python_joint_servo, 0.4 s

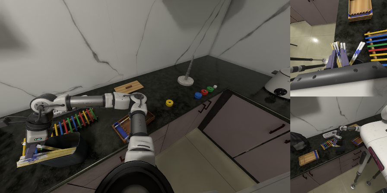R joints 15 81 -77 114 -70 69 -23, 488 403 1044, -43 52 -73, 84 53 -12, 14. Torso joints 681. Base. Head -14 43. Camera 251 -19 1478, 71 -17 -68, -24 -97 0
arm.servo_j([0.269, 1.413, -1.340, 1.990, -1.221, 1.212, -0.409])
arm.gripper.move(0.014)
torso.move(0.681)
base.move(0.000, 0.000, 0.000)
head.move(-0.239, 0.749)

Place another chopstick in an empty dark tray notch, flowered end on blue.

arm.servo_j([0.230, 1.396, -1.364, 1.954, -1.215, 1.213, -0.431])
arm.gripper.move(0.000)
